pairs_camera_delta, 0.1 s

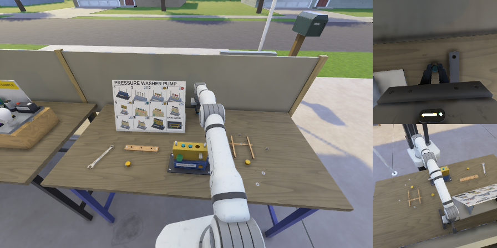R 88 -91 1108, 2 59 81, 100 5 -5, 16. Base. Camera 703, 0 -74 -67

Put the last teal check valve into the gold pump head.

position x=+0 y=-7 z=-13 rotation rx=+0.0 ry=+0.9 rz=+0.8 grip=-6 | base forward=+0 left=+0 turn_left=+0.0
